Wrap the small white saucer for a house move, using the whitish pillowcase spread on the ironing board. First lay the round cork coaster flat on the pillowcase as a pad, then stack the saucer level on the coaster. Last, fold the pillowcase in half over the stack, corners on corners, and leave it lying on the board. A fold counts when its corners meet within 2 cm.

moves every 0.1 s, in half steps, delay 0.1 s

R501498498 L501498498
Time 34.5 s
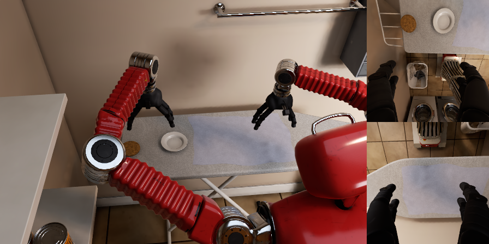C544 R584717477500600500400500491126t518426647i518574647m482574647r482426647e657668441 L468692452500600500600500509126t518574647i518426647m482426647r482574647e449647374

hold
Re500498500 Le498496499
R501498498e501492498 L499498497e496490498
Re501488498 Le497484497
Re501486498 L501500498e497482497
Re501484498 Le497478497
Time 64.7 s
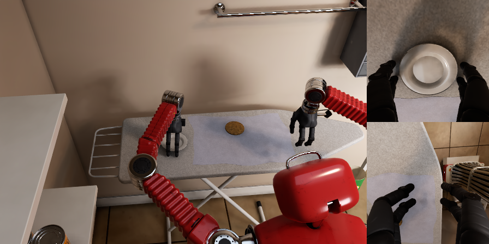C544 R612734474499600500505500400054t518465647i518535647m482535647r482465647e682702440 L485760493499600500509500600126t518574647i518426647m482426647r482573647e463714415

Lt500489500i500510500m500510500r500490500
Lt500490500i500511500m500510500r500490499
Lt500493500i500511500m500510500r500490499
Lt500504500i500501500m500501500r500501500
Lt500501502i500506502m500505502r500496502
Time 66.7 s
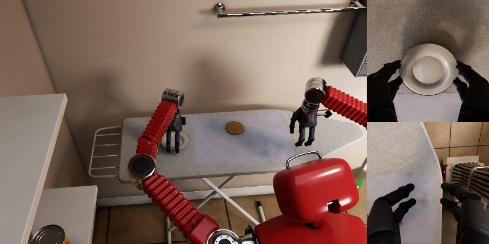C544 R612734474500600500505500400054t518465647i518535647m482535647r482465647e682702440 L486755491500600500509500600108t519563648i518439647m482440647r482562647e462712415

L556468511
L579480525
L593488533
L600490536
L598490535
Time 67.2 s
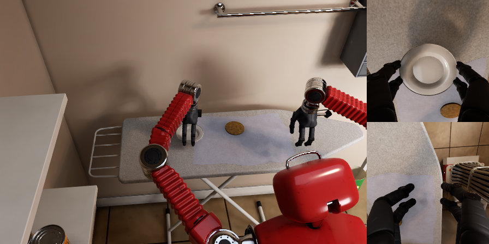C544 R613734474500600500505500400054t518465647i518535647m482535647r482465647e682702440 L508750498500600500509500600108t519563648i518439647m482440647r482562647e476709425

L600490536
L599490538
L599488538
L597488537
L594492533
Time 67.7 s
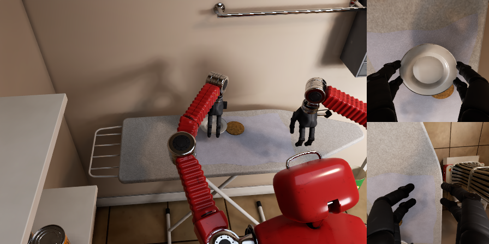C544 R612734474500600500505500400054t518465647i518535647m482535647r482465647e682702440 L535748509500600499509501600108t519563648i518439647m482440647r482562647e501707436

L587498530
L573504527
L560508521
L541506515
L527502509
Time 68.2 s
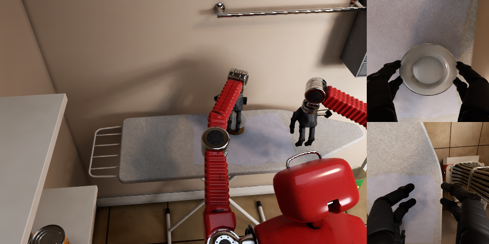C544 R613734474500600500505500400054t518465647i518535647m482535647r482465647e682702440 L553750516500600499509501600108t519563648i518439647m482440647r482562647e528707439

L511498505
L504498502
hold
L499496497
hold
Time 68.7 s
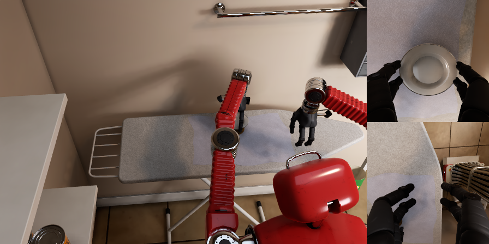C544 R613734474499600500505500400054t518465647i518535647m482535647r482465647e682702440 L555751517500600500509500600108t519563648i518439647m482440647r482562647e532707439

hold
L501502498
L502512496
L500522496
L499526497
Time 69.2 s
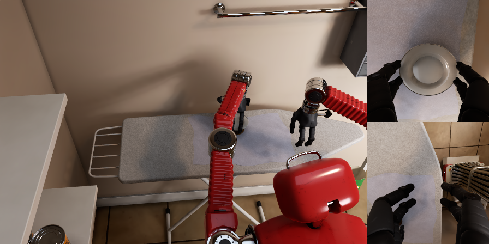C544 R612734474499600500505500400054t518465647i518535647m482535647r482465647e683702440 L555754516500600500509500600108t519563648i518439647m482440647r482562647e529709440

L501522498
L503516497t499495501i500510502m500509502r500489502
Lt500498501i500503501m500503501r500496501
L499498497t500501500i500499500m500499500r500501500
hold
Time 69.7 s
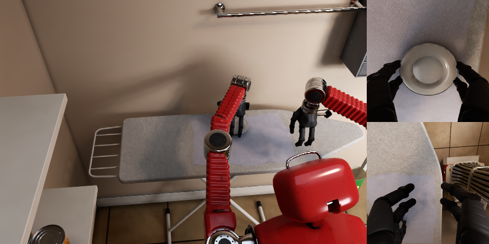C544 R613734474499600500505500400054t518465647i518535647m482535647r482465647e683702440 L555758516500600500509500600110t519564648i518438647m482439647r482563647e526711440

Lt500501500r500501500
Lt500501500i500499500m500499500
Lt500503500i500497500m500497500r500503500
Lt500506499i500492500m500491500r500507500
Lt500508500i500489500m500488500r500509500
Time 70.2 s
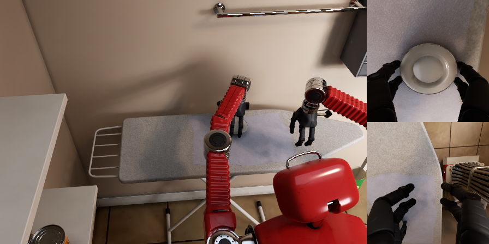C544 R613734474499600500505500400054t518465647i518535647m482535647r482465647e683702440 L555758516500600500509500600118t519568647i518434647m482435647r482568647e526711440

Lt500506500i500492500m500491500
Lt500503500
hold
L501496498m500501500
L501488498
L501478498
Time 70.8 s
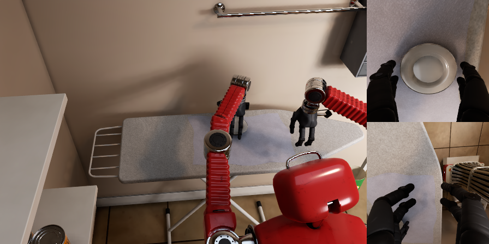C544 R613734474499600500505500400054t518465647i518535647m482535647r482465647e683702440 L555757516500600500509500600126t519575647i518426647m482427647r482574647e527711440

L501468498
L501464498
L501466498
L499474497
L499484497
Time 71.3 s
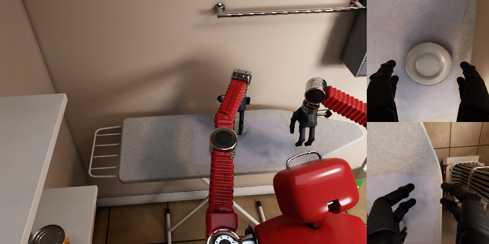C544 R613734474500600500505500400054t518465647i518535647m482535647r482465647e682702440 L555750516500600500509500600126t519575647i518426647m482427647r482574647e531707439

hold
hold
L501498498
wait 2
R499502497 L490496487t500496500i500504500m500503500r500496500
R496510498e501496498 L479496474t500492500i500507500m500506500r500493500
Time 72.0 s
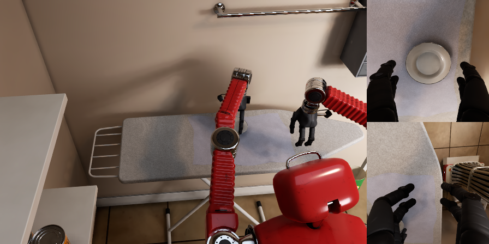C544 R613734474499600500505500400054t518465647i518535647m482535647r482465647e683703440 L555749516500600500509500600126t519574647i518426647m482427647r482574647e528707439

R491516496e504492495 L466496462501496498500t500490499i500510499m500509499r500490499
R491520496e500500500 L462494451t500490499i500510499m500510499r500490499
R493522497e502506501 L459494443498496499500t500491499i500510499m500510499r500490499
R490530498 L448496432498494499500t500493500i500510500m500510500r500490500e394500473
R488536497 L437496423498492499500t500494500i500510500m500510500r500489500
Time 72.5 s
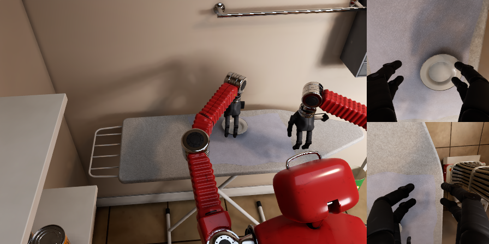C544 R610740473499600500505500400054t518465647i518535647m482535647r482465647e683703440 L545749504500600501506499600102t519559646i518441646m482441647r482559646e498707435

R486538496 L433492417498492499500t500494500i500511500m500511500r500488500
R488536497 L435494418498494499500t500494500i500512500m500512500r500488500
R490534498 L435498418498494499500t500493500i500512500m500512500r500488500
R490528498 L436506421498494499500t500492500i500512500m500512500r500488500
R494520498 L439514424497494501500t500492500i500505500m500505500r500495500
